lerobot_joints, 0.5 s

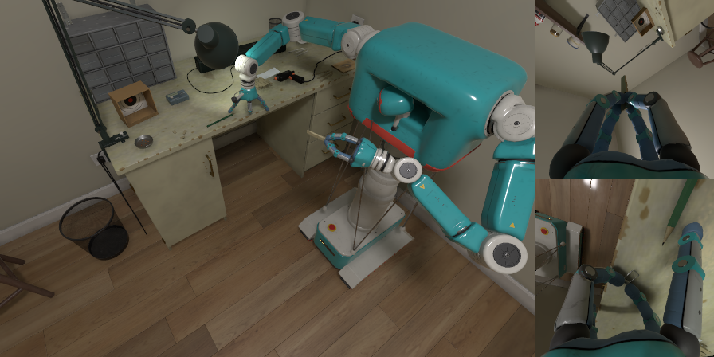R joints 7 83 -17 103 80 -79 135, 350 -534 756, -2 0 -100, -45 -89 1, 6, tips 0 -10 111, 89 0 115, 0 9 111, -78 0 121. L joints 38 39 -48 133 7 -27 50, 401 -14 994, 48 -87 7, -4 -10 -99, 3, tips 0 8 122, 5 0 122, 0 -9 123, -5 0 123. Torso joints 359. Camera 881 372 1540, -37 -52 -77, -82 57 1
{"right_j1.pos": 7.1, "right_j2.pos": 83.5, "right_j3.pos": -17.1, "right_j4.pos": 103.3, "right_j5.pos": 80.4, "right_j6.pos": -79.4, "right_j7.pos": 134.5, "right_grip.pos": 5, "right_thumb_x.pos": 0.0, "right_thumb_y.pos": -9.9, "right_thumb_z.pos": 111.0, "right_index_x.pos": 88.6, "right_index_y.pos": 0.0, "right_index_z.pos": 114.9, "right_middle_x.pos": 0.0, "right_middle_y.pos": 9.3, "right_middle_z.pos": 110.6, "right_ring_x.pos": -78.0, "right_ring_y.pos": 0.0, "right_ring_z.pos": 121.0, "left_j1.pos": 38.5, "left_j2.pos": 39.0, "left_j3.pos": -48.4, "left_j4.pos": 133.4, "left_j5.pos": 7.2, "left_j6.pos": -27.3, "left_j7.pos": 50.3, "left_grip.pos": 3, "left_thumb_x.pos": 0.0, "left_thumb_y.pos": 8.1, "left_thumb_z.pos": 122.3, "left_index_x.pos": 5.4, "left_index_y.pos": 0.0, "left_index_z.pos": 122.2, "left_middle_x.pos": 0.0, "left_middle_y.pos": -8.7, "left_middle_z.pos": 123.0, "left_ring_x.pos": -5.2, "left_ring_y.pos": 0.0, "left_ring_z.pos": 123.0, "t1.pos": 359.0}

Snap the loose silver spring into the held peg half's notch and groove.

{"right_j1.pos": 6.6, "right_j2.pos": 85.8, "right_j3.pos": -15.1, "right_j4.pos": 102.4, "right_j5.pos": 83.3, "right_j6.pos": -80.2, "right_j7.pos": 132.5, "right_grip.pos": 0, "right_thumb_x.pos": 0.0, "right_thumb_y.pos": -4.8, "right_thumb_z.pos": 107.7, "right_index_x.pos": 79.5, "right_index_y.pos": 0.0, "right_index_z.pos": 120.5, "right_middle_x.pos": 0.0, "right_middle_y.pos": 2.9, "right_middle_z.pos": 106.4, "right_ring_x.pos": -76.1, "right_ring_y.pos": 0.0, "right_ring_z.pos": 121.4, "left_j1.pos": 38.4, "left_j2.pos": 39.0, "left_j3.pos": -48.4, "left_j4.pos": 133.3, "left_j5.pos": 7.2, "left_j6.pos": -27.3, "left_j7.pos": 50.3, "left_grip.pos": 0, "left_thumb_x.pos": -1.0, "left_thumb_y.pos": -14.7, "left_thumb_z.pos": 105.0, "left_index_x.pos": -24.6, "left_index_y.pos": -5.0, "left_index_z.pos": 95.3, "left_middle_x.pos": -3.0, "left_middle_y.pos": 28.4, "left_middle_z.pos": 88.9, "left_ring_x.pos": 29.8, "left_ring_y.pos": -4.0, "left_ring_z.pos": 89.0, "t1.pos": 359.1}
